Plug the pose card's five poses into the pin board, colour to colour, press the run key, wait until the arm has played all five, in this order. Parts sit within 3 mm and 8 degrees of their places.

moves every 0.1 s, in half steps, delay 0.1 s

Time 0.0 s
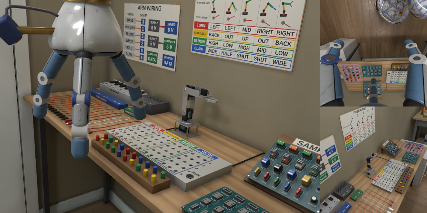C517 R476533340500600500488500599142t500418647i571541647m429541647e397461353

hold
B502501504
B508503514
B517507528
B525511541
B531515553
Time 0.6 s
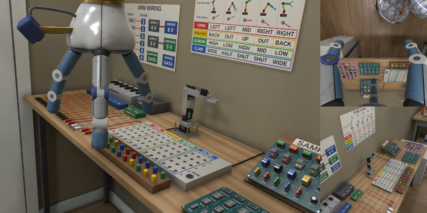C517 R483533352500600500481500598142t500418647i571541647m429541647e402461359

B536517563
B541520571
B543521575
B544521576
B543521574
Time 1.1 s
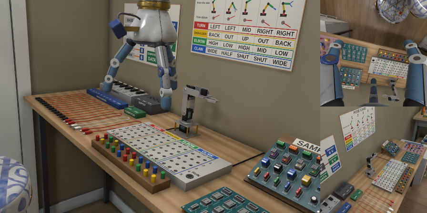C517 R497533397500600500457500590142t500418647i571541647m429541647e418461383

B540519569
B535517561
B530514551
B523510539
B515506525
